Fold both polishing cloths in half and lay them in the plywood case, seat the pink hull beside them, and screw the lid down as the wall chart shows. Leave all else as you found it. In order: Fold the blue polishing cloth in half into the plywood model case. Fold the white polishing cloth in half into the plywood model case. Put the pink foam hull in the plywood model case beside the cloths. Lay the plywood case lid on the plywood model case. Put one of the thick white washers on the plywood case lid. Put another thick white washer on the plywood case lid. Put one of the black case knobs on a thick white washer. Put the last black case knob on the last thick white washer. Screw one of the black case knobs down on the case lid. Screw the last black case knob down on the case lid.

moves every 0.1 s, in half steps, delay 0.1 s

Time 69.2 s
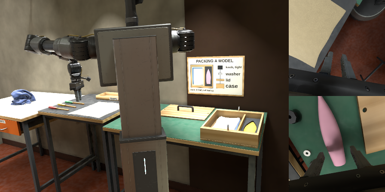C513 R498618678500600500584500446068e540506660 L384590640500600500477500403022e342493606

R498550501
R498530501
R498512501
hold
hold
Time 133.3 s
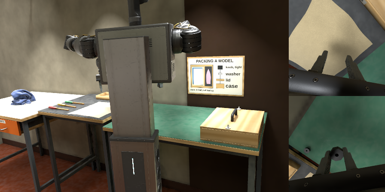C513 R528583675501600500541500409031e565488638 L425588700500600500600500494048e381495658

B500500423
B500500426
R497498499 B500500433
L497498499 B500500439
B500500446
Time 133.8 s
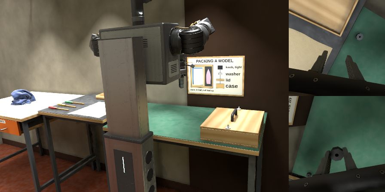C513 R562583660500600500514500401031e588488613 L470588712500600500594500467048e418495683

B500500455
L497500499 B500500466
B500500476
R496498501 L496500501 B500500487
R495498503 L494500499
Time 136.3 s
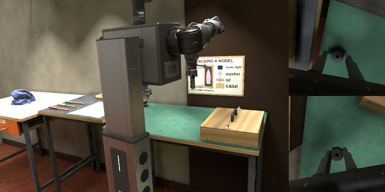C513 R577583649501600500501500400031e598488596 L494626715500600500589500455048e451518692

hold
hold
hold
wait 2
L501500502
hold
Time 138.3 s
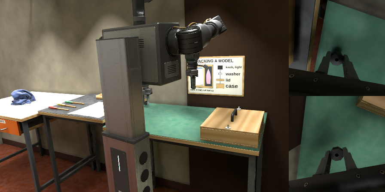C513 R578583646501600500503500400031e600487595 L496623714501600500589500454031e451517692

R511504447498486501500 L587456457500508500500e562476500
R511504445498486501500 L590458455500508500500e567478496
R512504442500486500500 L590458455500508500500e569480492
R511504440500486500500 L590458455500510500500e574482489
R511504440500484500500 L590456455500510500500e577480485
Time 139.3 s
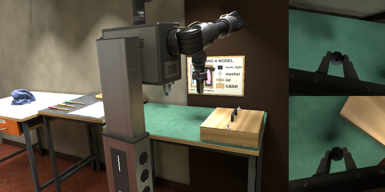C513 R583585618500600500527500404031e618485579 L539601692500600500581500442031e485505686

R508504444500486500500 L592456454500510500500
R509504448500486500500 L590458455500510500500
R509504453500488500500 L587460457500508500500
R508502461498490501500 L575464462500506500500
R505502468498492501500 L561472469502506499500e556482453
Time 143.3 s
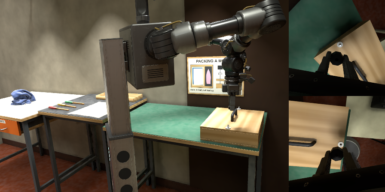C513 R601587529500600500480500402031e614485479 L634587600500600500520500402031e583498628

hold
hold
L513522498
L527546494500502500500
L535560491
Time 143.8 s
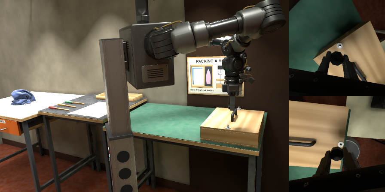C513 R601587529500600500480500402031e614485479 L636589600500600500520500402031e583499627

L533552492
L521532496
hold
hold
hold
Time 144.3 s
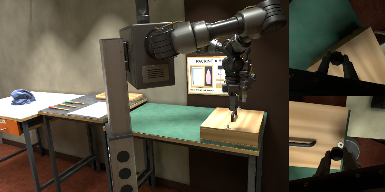C513 R601587529500600500480500402031e614485479 L641598599500600500519500402031e585509614

hold
R492528496 L488512496
R481554493 L475522495
R476568492 L473524496
R477564494 L484520498
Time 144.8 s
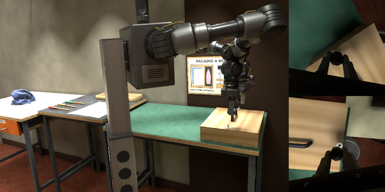C513 R599594528500600500480500402031e615489480 L638601598500600500519500402031e584509618

R483552497 L492518498
R491538497 L496516498
R498526497 L499514498
R499520498 L500512500
R500516500 L500512500
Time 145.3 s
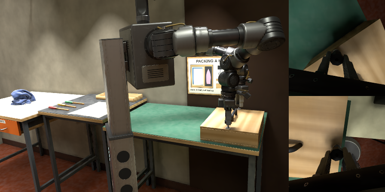C513 R596604527500600500480500402031e616500481 L637605598500600500519500402031e584512619

R498514501 L500510500
hold
L498502501
hold
hold
hold
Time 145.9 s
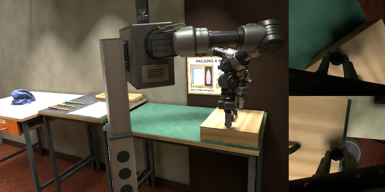C513 R596607527500600500479500402031e616502482 L637607598500600500519500402031e584513619

hold
R499500503500546500500 L500500500500546500500
R501500502500594500500e501506494 L500500500500592500500
R501500502502622499500 L498502501500618500500
R501500502500624500500 L498502501500620500500
R501500502500622500500 L498502501500620500500e499484498
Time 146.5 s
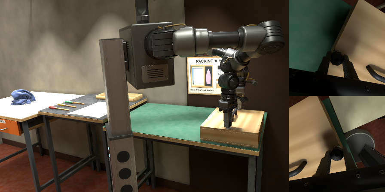C513 R596607527500600500427500432031e616503481 L637607598500600500460500409031e584511619

R501500502502622499500 L498502501500620500500e502498499
R501500502500624500500 L499502503500620500500e499500498
R501500502500622500500 L499502503500618500500e498504501
R501500502500622500500e500508493 L499502503500618500500
R500500500500624500500 L499502503500620500500e498504501
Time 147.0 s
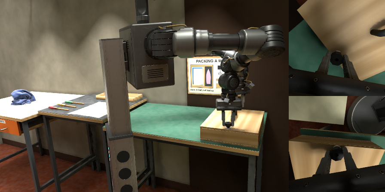C513 R596607527500600500405500530031e615507479 L636607598500600500401500488031e584509618

R500500500500622500500 L499502503500620500500e498506501
R500500500500622500500 L501502504500618500500e498506501
R500500500500622500500 L501502504500618500500e498504501
R500500500500622500500 L502502503500618500500
R500500500500622500500 L502502503500620500500e498500501
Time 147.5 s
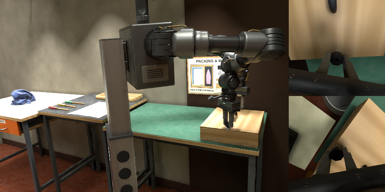C513 R596607527500600500480500598031e615510477 L636607598500600500439500579031e584509618

R500500500500622500500 L502502503499620498500e501500504
R498500501500622500500 L502502503499620498500e501502504
R498500501500622500500 L502502503500618500500e499504498
R498500501500622500500e498500501 L504502502500618500500e499506498
R498500501500624500500e502486506 L504502502500620500500e499502498
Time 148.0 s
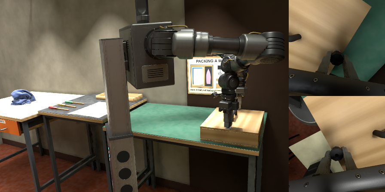C513 R596607527500600500575500566031e615513476 L636607598500600500536500593031e584509618

R498500501500622500500 L503502501500620500500e499502498
R498502501500622500500 L503502501500620500500e499504498
R498500501500624500500 L503502501500620500500e499500498
R499502503500624500500 L503502501500620500500e501502497
R499502503500622500500 L502502499500620500500
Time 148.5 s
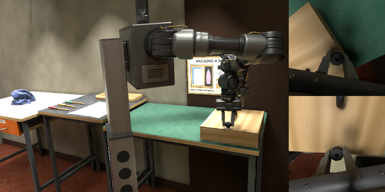C513 R596607527500600500594500466031e615512476 L636607598500600500599500517031e584509618

R499502503500616500500 L502502499500614500500
R499500503500578500500 L502502499500576500500
hold
hold
hold
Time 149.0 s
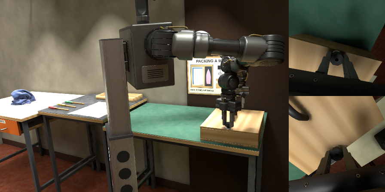C513 R596607527500600500554500416031e614515475 L637607598500600500589500454031e585506618

R499500503500500500513 L500502500498500501513
hold
hold
L500500500500498500500
R500500500500492500500 L500498500500490500500
R499500498500452500500e501492502 L500498500500452500500
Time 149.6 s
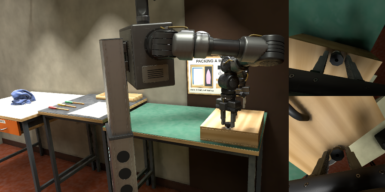C513 R596607528500600500554500416044e614515476 L637607598500600500589500454044e585507618

R501500497500410500500 L500498500500410500500
R502500499500384500500e502484503 L500500500500384500500
R501500502500378500500 L498500501500378500500
R500500500500376500500 L498502501500378500500
R500500500500378500500e502488506 L498500501500378500500
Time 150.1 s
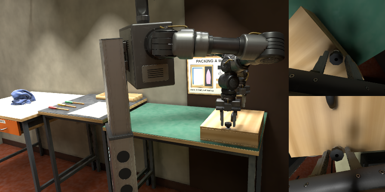C513 R596607527500600500596500472044e615512476 L637607598500600499597500524044e584511619

R500500500500378500500 L499500498501378502500
R500500500500378500500 L500500500501378502500
R500500500500378500500e502486503 L499500498500378500500
R500498500500376500500 L500500500500378500500e498508501
R500498500500376500500 L500500500500378500500e500496500
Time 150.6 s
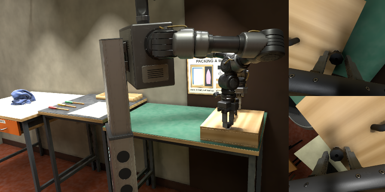C513 R596607527500600500572500570044e615510477 L636607598500600500527500596044e583517619

R498500501500378500500 L500498500500378500500e502494499
R499502498500378500500 L499500498500378500500e501500502
R501500502500378500500 L499500498500378500500e502504499
R500500500500378500500 L500500500501378502500e499498496
R501498502500378500500 L501498502501378502500
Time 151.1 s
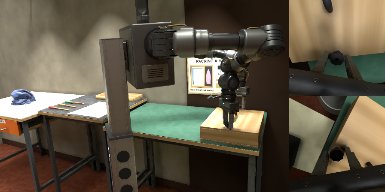C513 R596607527500600500474500596044e615506479 L636607598500600500429500571044e583517619

R498500501500376500500 L500498500500376500500e503498501
R500498500500378500500 L499500498500378500500
R498500501500378500500 L500500500500378500500e500498500
R498500501500378500500 L498502501500378500500e500500500
R497500499500378500500 L500498500500378500500e502498499
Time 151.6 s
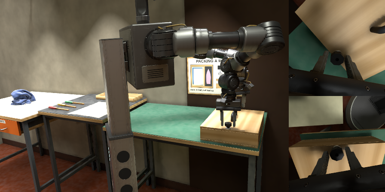C513 R596607528500600500403500525044e616504481 L637607598500600500404500473044e583517618

R499498498500378500500 L498500501500378500500e499500503
R500500500501378502500 L500500500500378500500e500498500
R500500500500378500500 L501500502500378500500e499502498
R500500500500378500500e501504497 L501498502500376500500e501500497
R499500498500386500460 L498500501498384501460
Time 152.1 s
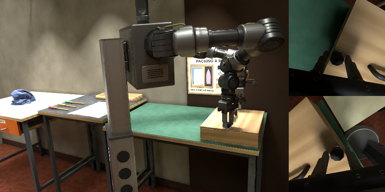C513 R596607528500600500431500428044e616501483 L637607598500600500476500403044e583517618

R499500498500424500460 L499500498500426500460
R500498500500468500460 L499500498500468500460
L500500500500494500460
hold
hold
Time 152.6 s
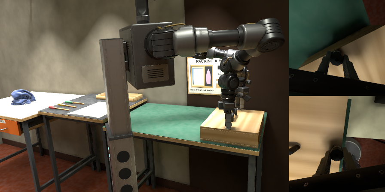C513 R596607527500600500479500402031e616501483 L637607598500600500531500405031e583518618

R501498502500508500500 L498500501500510500500
R501498502500546500500 L500500500500550500500e501486502
R501498502500590500500 L500500500500594500500
R501498502500616500500 L500500500500620500500
R501498502500622500500 L500500500500626500500
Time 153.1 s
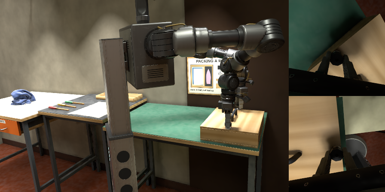C513 R596607527500600500450500413031e616502482 L637607598500600500499500400031e584516618

R501498502500624500500 L498500501500628500500e504470502
R501498502500624500500 L498500501500626500500
R501500502500624500500e500510493 L498500501500626500500
R500500500500622500500 L499500503500626500500e502488499
R500500500500624500500 L499500503500628500500e502500499
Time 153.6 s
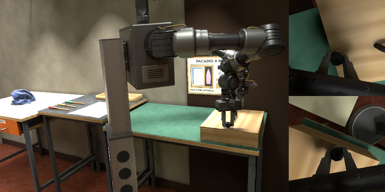C513 R596607527500600500400500501031e616506480 L637607598500600500411500455031e584510618

R500500500500622500500 L499500503500626500500e497502502
R500500500500624500500 L499500503500628500500e500500500
R500500500500624500500 L501500504500628500500e500500500
R500500500500624500500 L501500504500628500500e500500500
R500500500500624500500 L502500503500628500500e499504498
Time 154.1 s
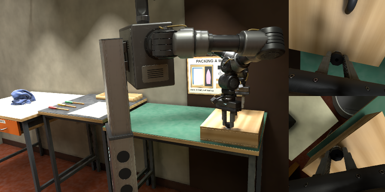C513 R596607527500600500452500588031e615509478 L636607598500600500419500559031e584509618

R500500500500622500500 L502500503500628500500e499502498
R498500501500624500500 L502500503500628500500e499498498
R498500501500624500500 L502500503500626500500e499496498
R498500501500624500500 L502500503500626500500e502504499
R498500501500622500500 L504500502500628500500e499506498
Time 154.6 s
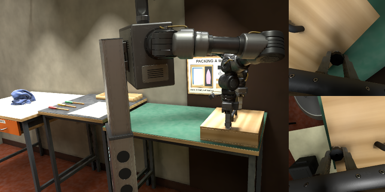C513 R596607527500600500554500584031e615512477 L636607598500600500517500599031e584509618

R498500501500622500500e499490503 L503500501500628500500e499504498
R498500501500624500500e501484509 L503500501500628500500e498500497
R498500501500624500500 L503500501500628500500e498500497
R499500503500622500500 L503500501500626500500e499500498
R499500503500624500500 L502500499500628500500
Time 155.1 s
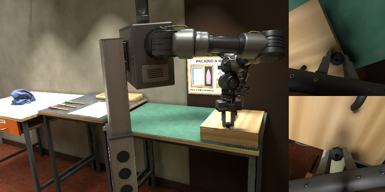C513 R596608527500600500600500494031e615511477 L636607598500600500595500530031e584509618

R499500503500624500500 L502500499500628500500
R499500503500616500500 L502500499500620500500
R499500503500576500500e500500500 L500500500500580500500
R499500503500532500500 L500500500500534500500
R499500503500506500500
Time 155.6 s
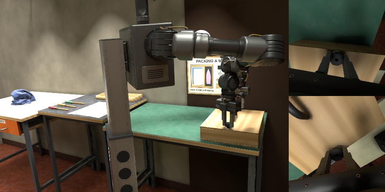C513 R596608527500600500553500415031e615514476 L637607598500600500578500437031e585505617

hold
hold
R499500503500500500513 L500500500500500500513
hold
R500500500
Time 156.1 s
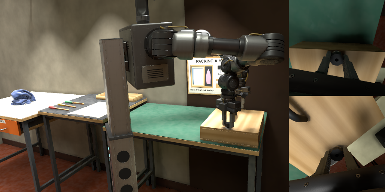C513 R596608527500600500551500414040e615514476 L637607598500600500576500435031e585505617

hold
hold
hold
R500498500500474500500 L500500500500474500500
R500498500500430500500 L500500500500430500500
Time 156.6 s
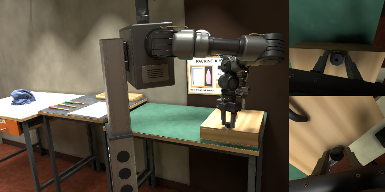C513 R596608527500600500552500414044e615514476 L637607598500600500577500436044e585505616

R500500500500394500500 L498500501500394500500
R500500500500380500500 L498500501500380500500
R500500500500378500500e502488506 L498500501500378500500
R500500500500378500500 L500500500500378500500
R500500500500378500500 L500500500500378500500
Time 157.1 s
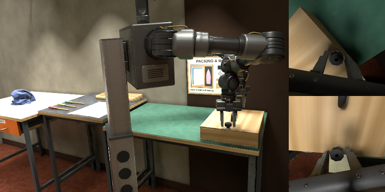C513 R596608527500600500599500490044e615512476 L637607598500600500597500522044e584510618

R500500500500378500500e501486509 L498500501500380500500
R500500500500378500500 L498500501500380500500
R500498500500376500500 L498500501500378500500
R500498500500378500500 L500500500500378500500
R501498502500378500500e501484509 L499500498500376500500e500508500
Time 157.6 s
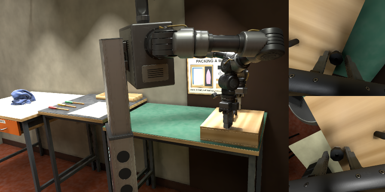C513 R596607527500600500558500582044e615509478 L636607598500600500529500596044e583516619

R500500500500380500500 L499500498500378500500e501500502
R498500501500378500500 L499498498500380500500e503498501
R498500501500376500500 L500498500500378500500e503494501
R500500500500376500500 L500500500500378500500
R500500500500378500500 L500500500500378500500e502504499
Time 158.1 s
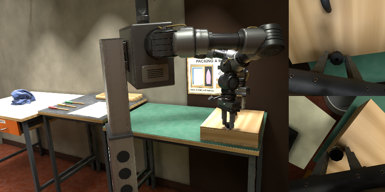C513 R596607528500600500458500591044e616506480 L636607598500600500431500572044e583517619

R500500500500378500500 L500500500500376500500e501504497
R498498501500378500500 L500498500500378500500e502498496
R498498501501376502500 L500500500500376500500e502500496
R500500500501378502500 L500500500500378500500e502496499
R500500500500378500500 L500500500500378500500e502498499
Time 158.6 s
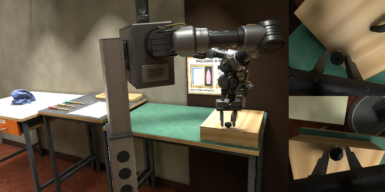C513 R596607528500600500400500507044e616503482 L637608598500600500403500475044e583517618

R500500500500378500500 L500498500498378501500
R498500501500378500500 L498500501498378501500e500504500
R498500501500378500500e500506493 L498500501500378500500e501496502
R499500498500380500500 L500500500500380500500e503496501
R499500498500402500460 L500500500500402500460
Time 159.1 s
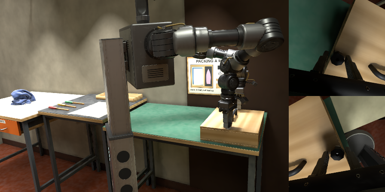C513 R596607528500600500445500417044e616501483 L637607598500600500474500403044e583517618

R502498499500448500460 L500500500500448500460
R500500500500484500460 L500500500500484500460
R499500503500498500469 L498500501500498500463
hold
hold
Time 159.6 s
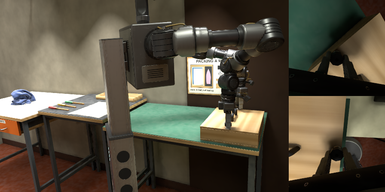C513 R596607527500600500476500403031e616501483 L637607598500600500508500400031e583518618

R500500500500526500500 L500500500500526500500
R501500502500572500500 L500500500500572500500
R501500502500608500500 L500500500500608500500
R501500502500622500500 L500500500500622500500e504472502
R501500502500622500500 L498500501500624500500
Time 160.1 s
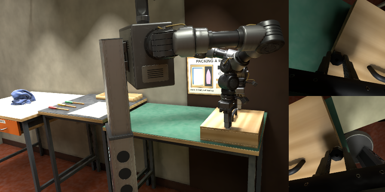C513 R596607527500600500431500428031e616503482 L637607598500600500457500410031e584516618

R501500502500622500500e500510493 L498500501500624500500
R501500502500622500500 L499500503500622500500
R501500502500624500500 L499500503500624500500
R500500500500624500500e500510493 L499500503500624500500e499488498
R500500500500622500500 L499500503500624500500e500500500
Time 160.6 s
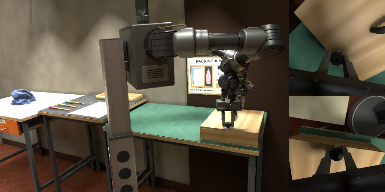C513 R596608527500600500403500524031e616506480 L636608598500600500400500494031e584510618

R500500500500624500500 L499500503500624500500e498504501
R500500500500622500500 L499500503500624500500e502504499
R500500500500622500500 L499500503500624500500e500502500
R500500500500622500500 L502500503500624500500e499502498
R500500500500622500500 L502500503500624500500e499500498
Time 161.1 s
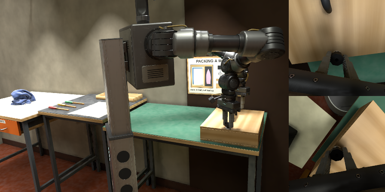C513 R596608527500600500474500597031e615509478 L636608598500600500447500585031e584510618

R500500500500622500500 L502500503500622500500e499502498
R500500500500624500500 L502500503500624500500e498502501
R498500501500624500500 L502500503499624498500e501498502
R498500501500622500500 L501500502500622500500e501498497
R498500501500622500500 L501500502500624500500e499496498
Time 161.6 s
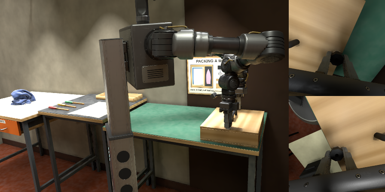C513 R596608527500600500571500570031e615512476 L636608598500600500549500587031e584510618

R498500501500622500500e498502501 L503500501500624500500e500504500
R498500501500622500500e501488509 L503500501500624500500e499504498
R498500501500622500500 L503500501500624500500e499504498
R498500501500622500500 L503500501500624500500
R498500501500624500500 L502500499500624500500
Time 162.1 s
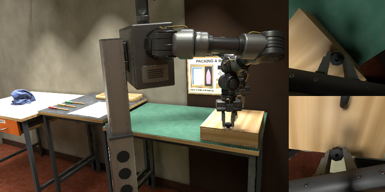C513 R596608527500600500596500472031e615512477 L636608598500600500600500499031e584510618

R499500503500622500500e499508498 L502500499500624500500
R499500503500598500500 L500500500500598500500
R499500503500554500500 L500500500500554500500
hold
hold
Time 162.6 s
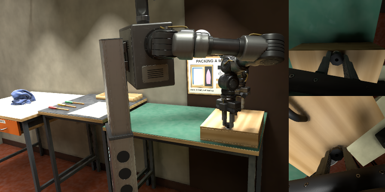C513 R596608527500600500550500414031e615514476 L637608598500600500571500430031e585505616

hold
R498500501500500500513 L500500500500500500513
hold
hold
hold
hold
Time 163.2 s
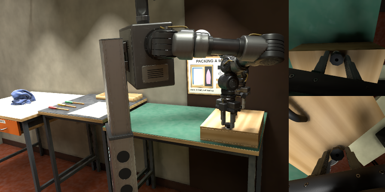C513 R595608527500600500550500413044e615514476 L637608598500600500571500430044e585505616

hold
R500500500500474500500 L500500500500474500500
R500500500500428500500 L500500500500430500500
R502500499500394500500 L500500500500394500500
R502500499500380500500e502484506 L498498501500380500500
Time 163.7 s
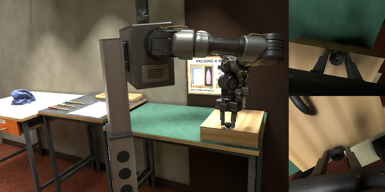C513 R596608527500600500574500433044e615514476 L637608598500600500589500454044e585506617

R500500500500378500500 L498500501500378500500
R501498502500376500500 L499500503500378500500
R500500500500378500500 L498502501500378500500
R500500500500378500500e501488509 L500500500500378500500
R500500500500378500500 L499500498500378500500
